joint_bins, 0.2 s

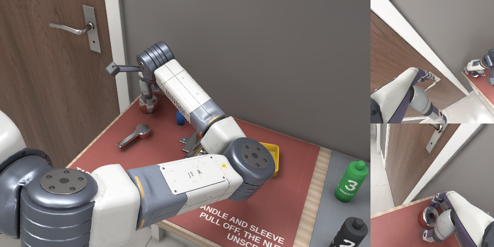R joints 68 33 -65 106 58 -73 28, 561 -45 883, 0 0 -100, 79 62 0, 66, tips 15 6 124, 24 87 125, 7 87 125, -10 40 63, -21 39 57. L joints 129 41 -78 106 96 -103 66, 452 142 1217, 0 0 -100, -100 0 0, 96, tips 15 12 123, 21 -106 124, 4 -106 125, -13 -107 122, -28 -104 102. Torso joints 593. Camera -84 -478 1487, 67 32 -67, 45 -89 3

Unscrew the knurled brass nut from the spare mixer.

132 127 130 128 132 124 128 171 128 129 128 128 128 128 128 128 128 128 128 129 128 128 129 128 128 128 128 128 128 128 255 128 128 128 128 128 128 128 128 128 128 128 128 128 128 128 128
